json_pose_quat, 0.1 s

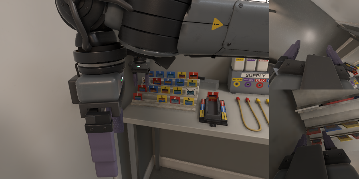R 486 -506 88, 0 0 -100, -93 36 0, 57. L 539 199 221, 0 0 -100, 0 -100 0, 94. Base. Camera 487 438 397, 4 -94 -34, -100 -2 -6
{"right": {"position": [0.486, -0.506, 0.088], "rotation": [0.000, 0.566, -0.825, 0.000], "gripper": 0.057}, "left": {"position": [0.539, 0.199, 0.221], "rotation": [0.000, -1.000, 0.000, 0.000], "gripper": 0.094}, "base": [0.000, 0.000, 0.000]}

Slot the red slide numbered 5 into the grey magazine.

{"right": {"position": [0.486, -0.506, 0.074], "rotation": [-0.001, 0.566, -0.825, 0.001]}}
